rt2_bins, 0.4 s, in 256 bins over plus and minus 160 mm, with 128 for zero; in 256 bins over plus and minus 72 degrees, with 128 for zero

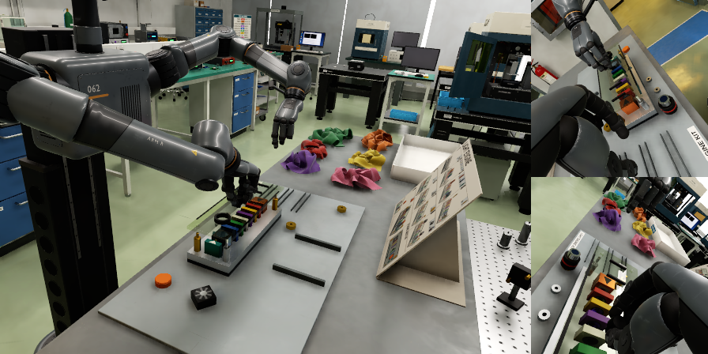R 499 11 131, -2 12 -99, 17 98 11, 10, tips 17 35 122, 25 63 125, 6 59 125, -14 43 56. L 468 319 188, 0 0 -100, -18 98 0, 14, tips 17 -25 124, 25 -67 124, 6 -44 75, -13 -40 66. Base. Camera 888 -692 545, -38 83 -40, 89 44 7

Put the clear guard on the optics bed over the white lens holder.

0 127 128 126 128 128 128 255 128 128 128 128 128 128 128 128 128 128 128 128 128 128 128 128 128 128 219 128 128 128 128 128 128 128 128 128 128 128 128 128 128 128
